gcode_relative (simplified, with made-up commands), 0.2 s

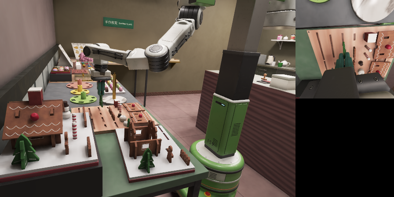R 782 -91 107, 1 0 -100, -99 -13 0, 7. Base. Camera 927 888 404, -38 -87 -31, -92 38 7

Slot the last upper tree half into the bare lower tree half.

G91 G1 X-7.9 Y28.8 Z7.9 A0.1 B0.1 C7.8 S7.9
